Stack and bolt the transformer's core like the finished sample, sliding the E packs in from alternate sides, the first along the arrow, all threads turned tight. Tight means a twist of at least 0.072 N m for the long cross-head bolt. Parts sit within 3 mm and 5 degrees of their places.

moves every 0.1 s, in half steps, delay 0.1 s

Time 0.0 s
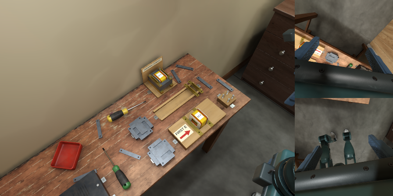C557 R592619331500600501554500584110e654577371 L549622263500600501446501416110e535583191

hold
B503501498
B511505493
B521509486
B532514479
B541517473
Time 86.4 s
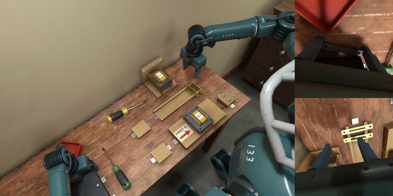C557 R534676398500600501561501421062e608613389 L416698289501600500592499538095e450628225

L499492506
L496482513
L494478515
L496478513
L497470506
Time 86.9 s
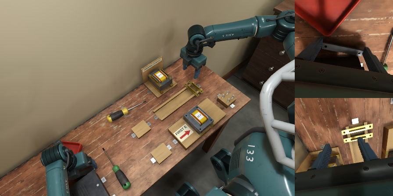C557 R534676398500600501561501421062e608613389 L415694291502600500593498538095e450627227

L500458502
L508446503
L521440507
L554442523
L586450537498502500500e501478504
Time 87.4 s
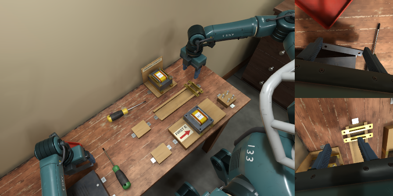C557 R534676398500600501561501421062e608613389 L421680294501600501592498538095e450623226

L605460544498512500500
L613468547500524500500
L615478547500532500500
L618482549500536498500
L618486551500538498500
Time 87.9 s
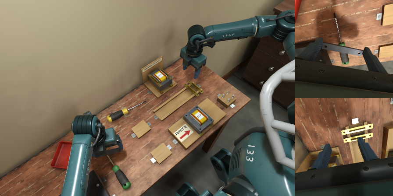C557 R534676398500600501561501421062e608613389 L451671307501600500599499516095e449620233

L618488549500540500500e497482565
L618490549500540500500e500480575
L616490551500538498500e506482586
L616492551502538498500
L618494549502538500500
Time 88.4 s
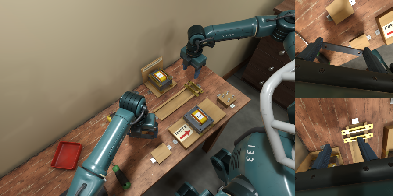C557 R534676398500600501561501421062e608613389 L484668321501600500598499479095e450615255

L618496549500538500500
L618498551500538500500
L618500551502538498500
L618500551502538498500e558490603
L616502549500538500500
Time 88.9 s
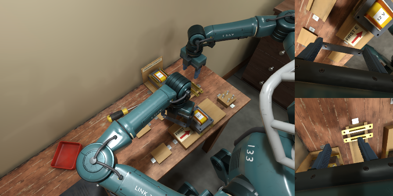C557 R534676398500600501561501421062e608613389 L517668335501600500583499445095e462613285

L614506549500538500500
L607508546502536500500
L592512538502530500500
L564522526502522498500
L534530516500512498500
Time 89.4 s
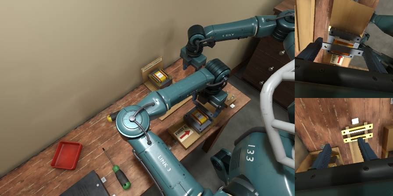C557 R534676398500600501561501421062e608613389 L543671346501600500563499422095e481614305

L513536508500504500500
L503538504
L500524500
hold
hold
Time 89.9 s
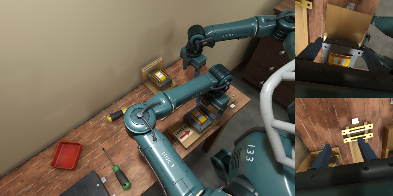C557 R534676398500600501561501421062e608613389 L545678347501600500562499421095e482618307

hold
hold
hold
L498500498
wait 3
L498512498
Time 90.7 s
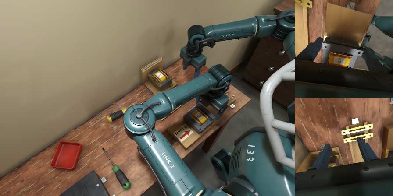C557 R534676398500600501561501421062e608613389 L545678347501600500562499421095e482618307

L494522497502502498500
L494522497
L496514499500500500500
L498506498
hold
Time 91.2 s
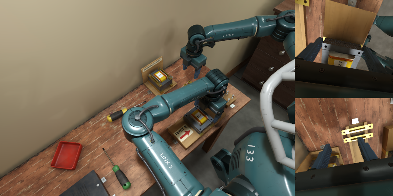C557 R534676398500600501561501421062e608613389 L544683346502600500561499421095e481620306

hold
L500500500500500500510
L500500500500500500509
hold
hold
R499498496 L496492499
